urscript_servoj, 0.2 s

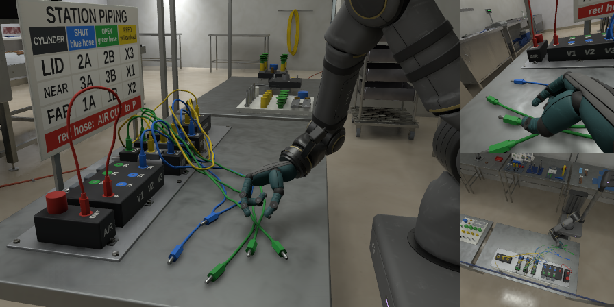R joints -2 30 -45 136 91 80 -86, 377 -29 41, 1 82 -57, 100 -5 -5, 12, tips 12 22 104, 13 57 105, 6 37 62. Torso joints 530. Base. Camera 298 604 357, 19 -93 -31, -98 -20 0
servoj([-0.0360, 0.5153, -0.7772, 2.3681, 1.5931, 1.3956, -1.4927])
rq_move(217)
set_thumb([0.012, 0.022, 0.104])
set_index([0.013, 0.057, 0.105])
set_middle([0.006, 0.037, 0.062])
set_torso([0.530])
set_base([0.000, 0.000, 0.0000])

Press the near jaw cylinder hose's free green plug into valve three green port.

servoj([-0.1011, 0.5411, -0.7259, 2.4212, 1.7007, 1.3719, -1.5363])
